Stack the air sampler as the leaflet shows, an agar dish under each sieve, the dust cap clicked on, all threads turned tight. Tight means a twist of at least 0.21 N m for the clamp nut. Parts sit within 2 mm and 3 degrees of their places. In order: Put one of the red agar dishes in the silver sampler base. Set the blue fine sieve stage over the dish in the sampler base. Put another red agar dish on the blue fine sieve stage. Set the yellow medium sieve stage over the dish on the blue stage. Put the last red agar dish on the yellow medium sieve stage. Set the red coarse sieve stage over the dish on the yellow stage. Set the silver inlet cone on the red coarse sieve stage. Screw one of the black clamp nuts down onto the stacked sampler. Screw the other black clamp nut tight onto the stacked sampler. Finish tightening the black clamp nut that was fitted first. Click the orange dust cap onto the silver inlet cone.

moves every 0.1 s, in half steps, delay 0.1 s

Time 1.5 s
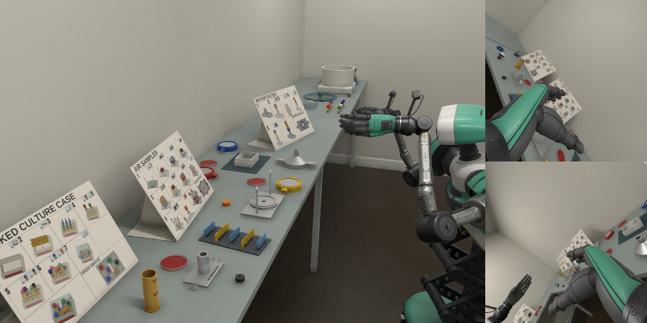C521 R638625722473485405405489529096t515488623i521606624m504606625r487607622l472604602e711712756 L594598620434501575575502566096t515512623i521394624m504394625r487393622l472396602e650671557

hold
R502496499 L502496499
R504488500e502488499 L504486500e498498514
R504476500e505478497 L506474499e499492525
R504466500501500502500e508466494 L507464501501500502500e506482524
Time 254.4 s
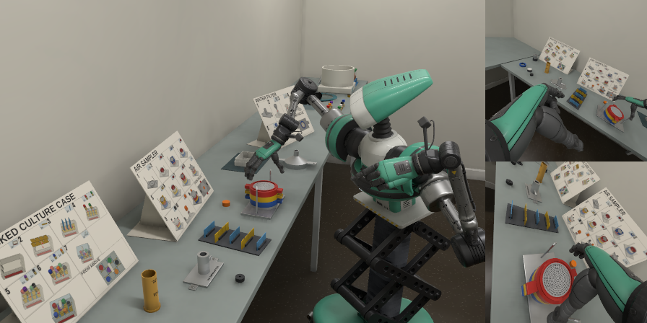C521 R523665652499600499411499454096t515475616i521618616m504619618r487620614l472615595e569604745 L591621545466557575591500541068t515509624i515397625m506456574r490460566l479461560e664671528

R505398515486500493500
R505394525480500490500
R505398534473500487500
R506414540470500484500
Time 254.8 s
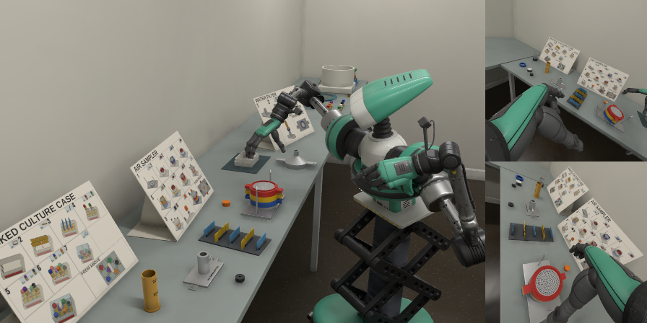C521 R524644656505599487411498455096t515475616i521618616m504619618r487620614l472615595e573608751 L591621545466557575591500541068t515509624i515397625m506456574r490460566l479461560e664671528

R506432540468502482500 L498500500
R506446540467502480500
R507456542468502482500 L498498500
R507464542466502483500 L498498500
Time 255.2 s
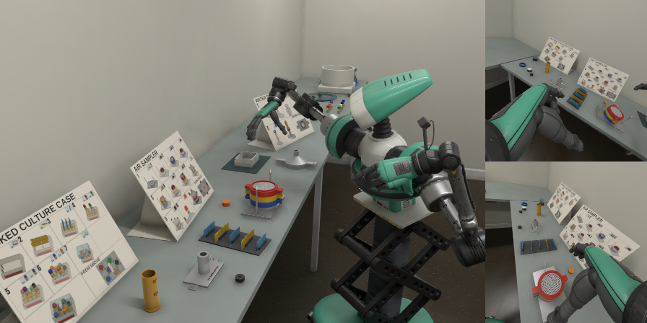C521 R526628664518590461410499456096t515475616i521618616m504619618r487620614l472615595e573629759 L590621545466557575591500541068t515509624i515397625m506456574r490460566l479461560e664671528

R507472542466502483500
R504480540468500482500e486592493
R506484540468500482500e491584488
R506488540468502482500 L500500500
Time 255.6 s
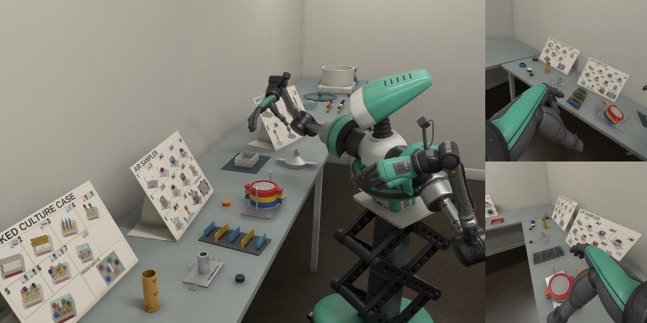C521 R527623671527577442410499457096t515475616i521618616m504619618r487620614l472615595e570645758 L590621545466557575591500541068t515509624i515397625m506456574r490460566l479461560e664670528

R506490538470502482500 L498500500
R506494529474500485500
R504498520484500491500
R502500510493500495500
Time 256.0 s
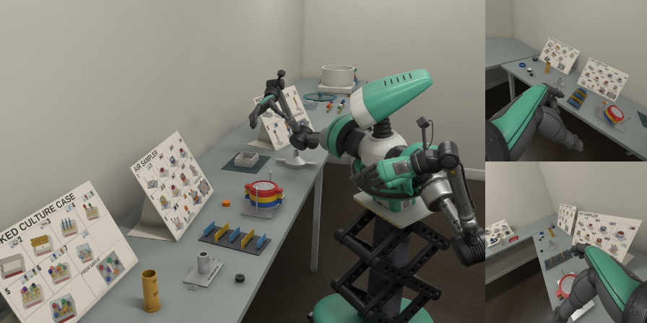C521 R529620678534559427409500458096t515475616i521618616m504619618r487620614l472615595e570662755 L590621545467557575591500541068t515509624i515397625m506456574r490460566l479461560e664670528

hold
hold
R500500500500500500500
hold
B501505494
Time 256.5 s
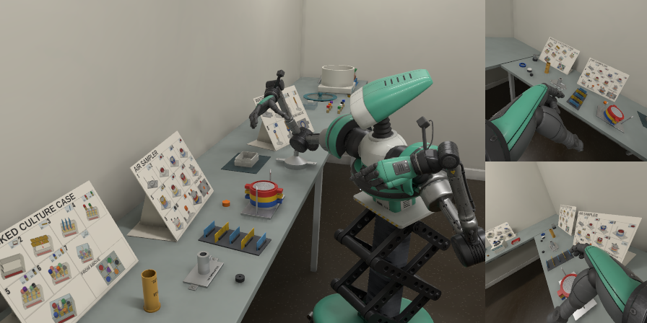C521 R529620678534557426409501458096t515475616i521618616m504619618r487620614l472615595e570664754 L590621545466557575591500541068t515509624i515397625m506456574r490460566l479461560e664670528

B503513484
B505523472
B506532461
R502498491 B508540451
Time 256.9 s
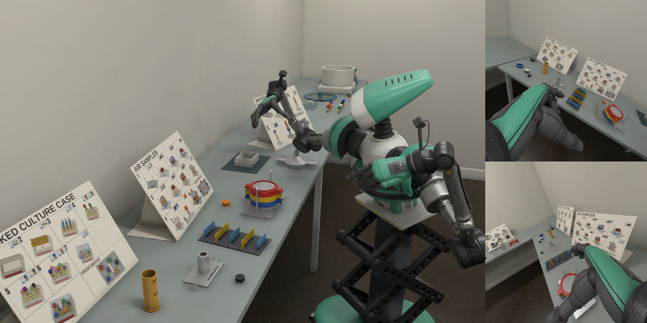C521 R531621679531557424407500462096t515475616i521618616m504619618r487620614l472615595e575664752 L586620544470558576593500537068t515509624i515397625m506456574r490460566l479461560e660670522

B511546442
B513552435
B514557428
B515560424
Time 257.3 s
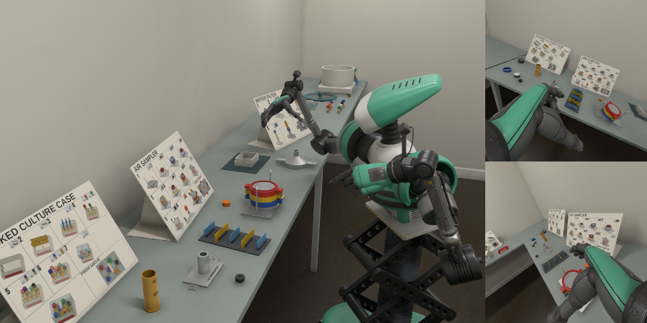C521 R541620678518557420402500478096t515475616i521618616m504619618r487620614l472615595e596664743 L573620535483558580598500521068t515509624i515397625m506456574r490460566l479461560e641670502

B515562422
B515562421
B516562422
B515560424
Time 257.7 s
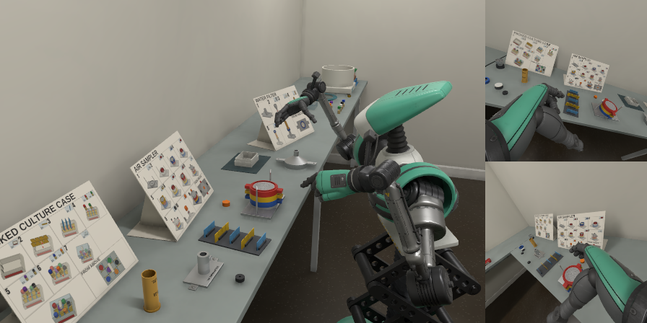C521 R554620674499557418400500501096t515475616i521618616m504619618r487620614l472615595e623664725 L552621528502557582600500498068t515509624i515397625m506456574r490460566l479461560e611670480

B514556429
B512551436
B510545444
B508538452
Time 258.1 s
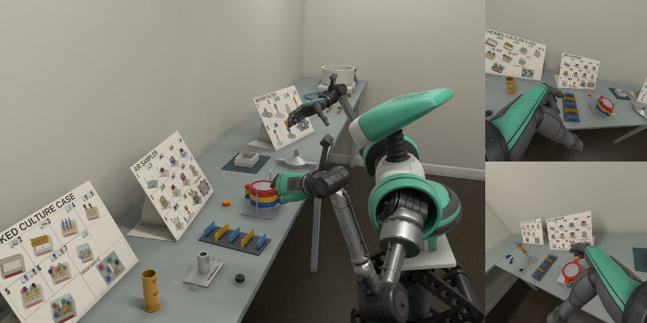C521 R563620668482558420403500523096t515475616i521618616m504619618r487620614l472615595e642664703 L531621526519557580597500477068t515509624i515397625m506456574r490460566l479461560e579670467

B507529462
B504521474
B502512486
hold
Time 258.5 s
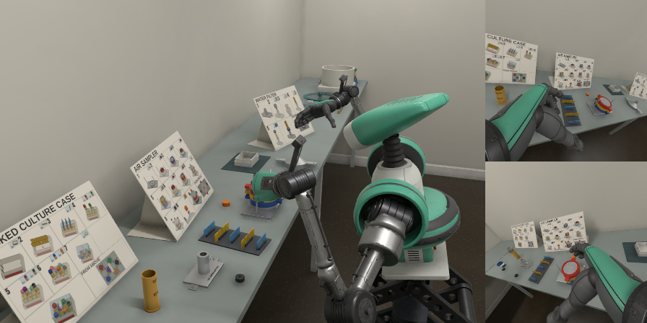C521 R568620664473558423406501534096t515475616i521618616m504619618r487620614l472615595e651664690 L519621527528557577594500466068t515509624i515397625m506456574r490460566l479461560e560670463

hold
hold
hold
hold
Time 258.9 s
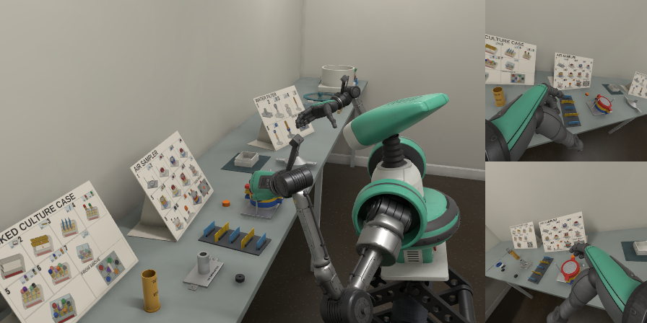C521 R569620664472557423406500535096t515475616i521618616m504619618r487620614l472615595e651664689 L519620527529558577594500465068t515509624i515397625m506456574r490460566l479461560e559670462

hold
Rt501501500i500499501r500499500
Rt501504503i501495504m501497502r500480505l500495504
Rt501508505i502489507m502492505r500442495l501469512
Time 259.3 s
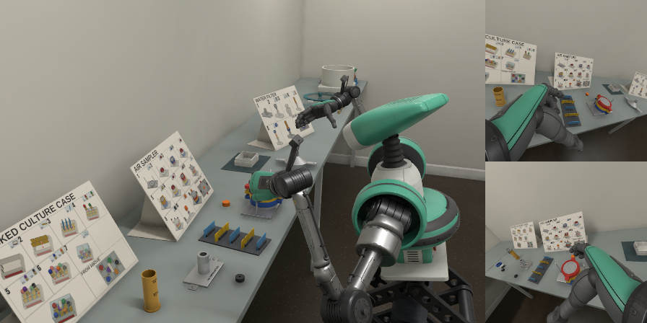C521 R569620664472557423406500534096t515475616i521618616m504619618r487619614l472615595e651664689 L519621527529557577594500465068t515509624i515397625m506456574r490460566l479461560e559670462

Rt502510506i502487507m502489507r502429469l506435497
Rt501509504i502493504m502491505r503448453l507434466
Rt499505502r502481463l504462455
Rm500498501r501496481l502491470
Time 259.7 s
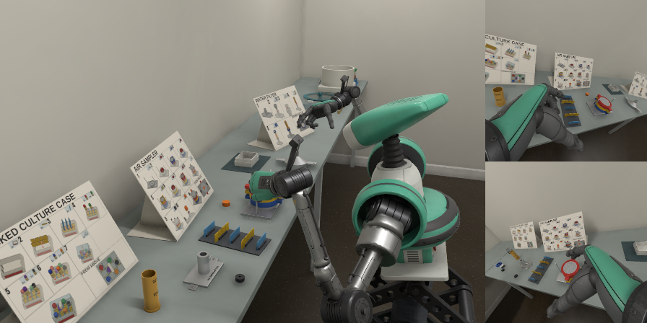C521 R569620664472557423406501534096t517485622i523606624m506608624r489544586l477547591e651664689 L519621527529557577594500465068t515509624i515397625m506456574r490460566l479461560e559670462

Ri500499500l501500491
R501500503t499508502i500497501m500497500r500500496l500501496
R499510523505504496500t500512502i500493501m500491500
R498522547511510491500t500511501i500488501m500488500l500500498
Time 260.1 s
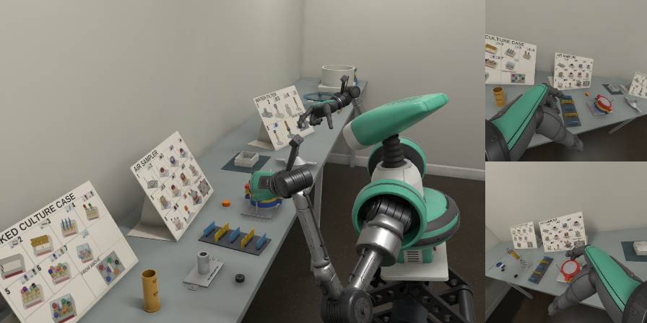C521 R569620664472557423406500534096t515489623i524605624m506606625r490540567l479539561e651664689 L519621527529557577594500465068t515509624i515397625m506456574r490460566l479461560e559670462

R497532570516516487500t500511500i500487500m500488500
R497538582518518483500t500510500i500489500m500488500
R496540586519520482500t500511500i500488500m500488500
R495542588521520483500t500511500i500489500m500488500
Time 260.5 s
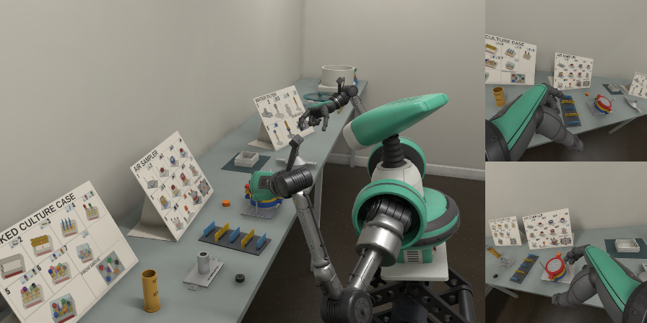C521 R568627678471567432410505544070t515504625i524589625m506590625r490540566l478539560e653663689 L519621527529557577594500465068t515509624i515397625m506456574r490460566l479461560e559670462

R495542588521520483500t500506500i500497500m500498500
R495542588521518483500t500499500i500499500m500499500
R493542587521518483500t500502500i500498500m500497500
R493542587521520483500t501509499i499494499m500494499r500500499l501500499
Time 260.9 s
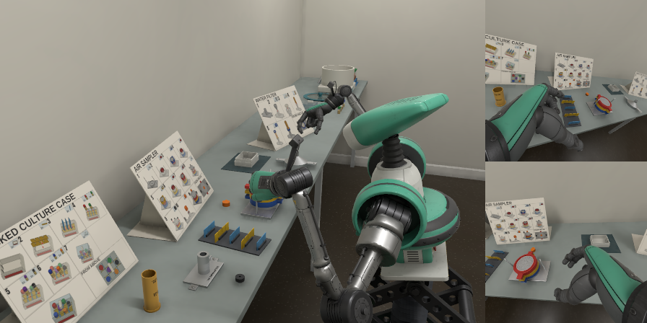C521 R567638700472581448419509558054t515512625i524581625m506582625r490540566l478539560e655658690 L519621527529557577594500465068t515509624i515397625m506456574r490460566l479461560e559670462

R493544587521520483500t500500499i500499500m500499500r500500501l501500500
R495542588521520483500t500503499i500498500m500498500r500500501
R493544587521520483500t499498500i500501500m500500501
R493544587521520483500
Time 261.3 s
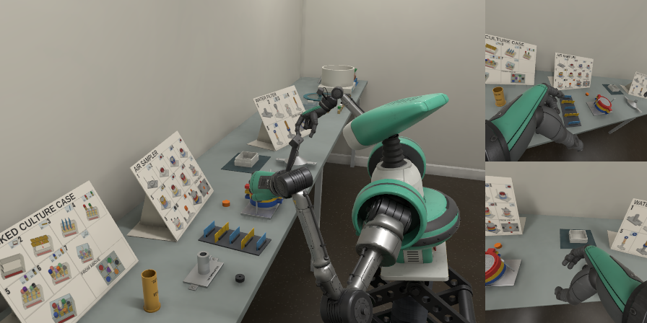C521 R567647717477590462428510569047t515516624i524578625m506578625r490540566l479539559e655654691 L519621527529557577594500465068t515509624i515397625m506456574r490460566l479461560e559670462

R493546587521520483500i500501500
R493546587521520483500
R492546585521520483500
R492546585521520483500
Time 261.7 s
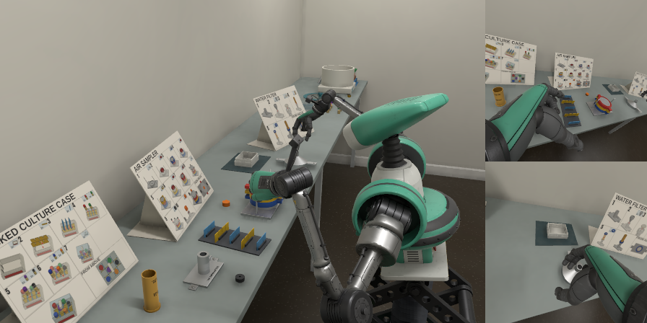C521 R566658738486597480441508581047t515516624i523578625m506578626r490540566l479539560e655641692 L519621527529557577594500465068t515509624i515397625m506456574r490460566l479461560e559670462

R490548584522520485500
R489550582522520485500e462428499
R489546567518516488500
R490538548513510492500
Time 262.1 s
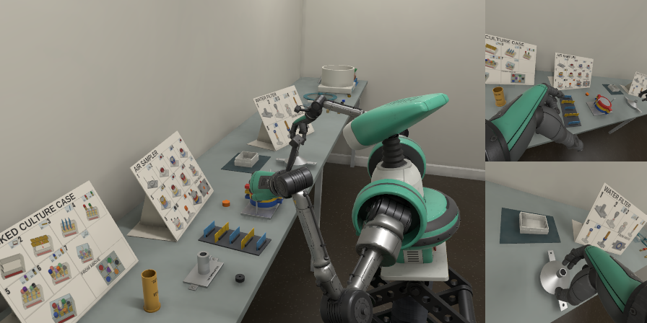C521 R565668754496600493453504588047t515516624i523578625m506578626r490540566l479539560e651628692 L519621527529557577594500465068t515509624i515397625m506456574r490460566l479461560e559670462

R493524529508506496500
R497516515
hold
hold
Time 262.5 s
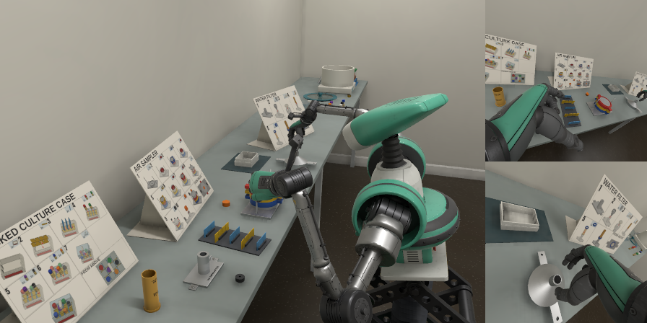C521 R564674762501600499457501590047t515516624i523578625m506578626r490540566l479539560e645623692 L519621527529557577594500465068t515509624i515397625m506456574r490460566l479461560e559670462

hold
R501514498502502501500
R503528499
R503540499500502500500
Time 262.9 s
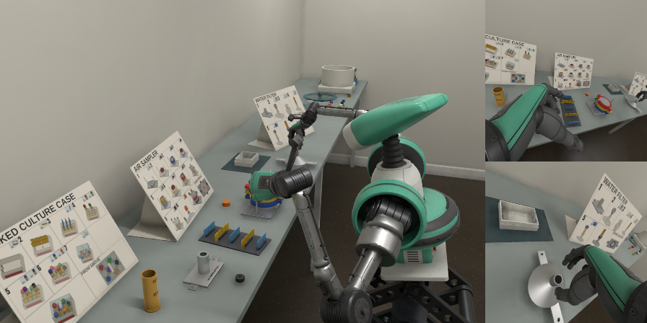C521 R564677762500600500458500591047t515516624i523578625m506578626r490540566l479539560e645624692 L519621527529557577594500465068t515509624i515397625m506456574r490460566l479461560e559670462

R503544499
R500538500
R500524500
R500510500
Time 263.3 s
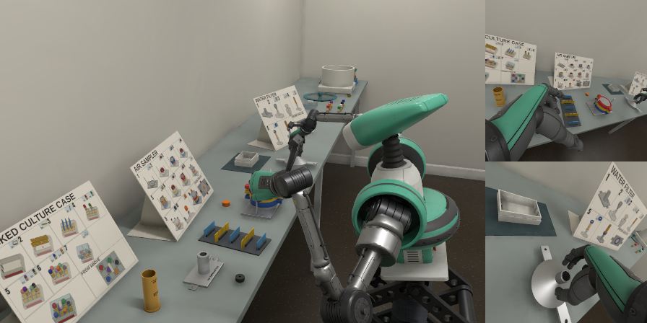C521 R565685762500600499458501591047t515516624i523578625m506578626r490540566l479539560e645626692 L519621527529557577594500465068t515509624i515397625m506456574r490460566l479461560e559670462

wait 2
Rt500503500i500497500m500497499
Rt500505500i500495500m500494499
Rm500495500
Rt500504500i500496500m500496500
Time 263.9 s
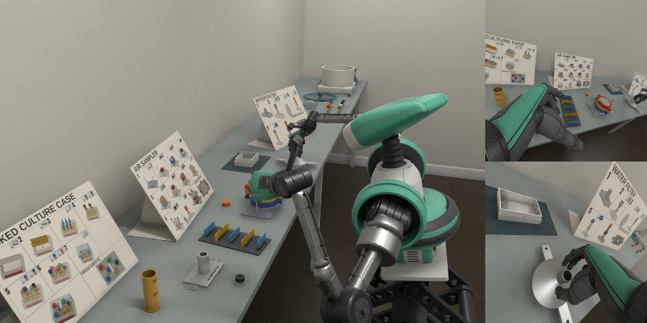C521 R565686762500600499458501591040t515519624i523575625m506574625r490540566l479539560e645626692 L519621527529557577594500465068t515509624i515397625m506456574r490460566l479461560e559670462

Rt500504500i500496500m500496500
Ri500496500m500495500
Rt500504500i500496500m500496500
Rt500504500i500496500m500496500
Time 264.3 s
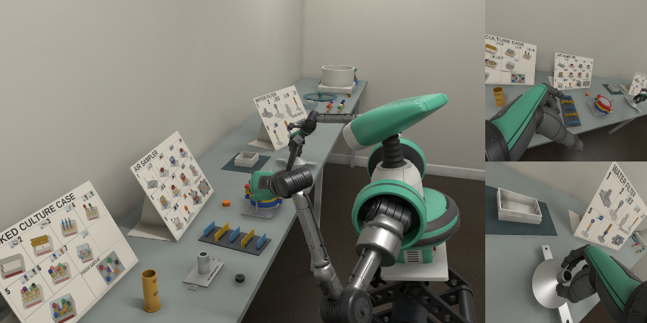C521 R565686762500600499458501591032t515523624i523570625m506569625r490540566l479539560e645626692 L519621527529557577594500465068t515509624i515397625m506456574r490460566l479461560e559670462

Rt500504500i500496500m500495500
Rt500499500i500496500
Ri500496500m500495500
Ri500496500m500495500
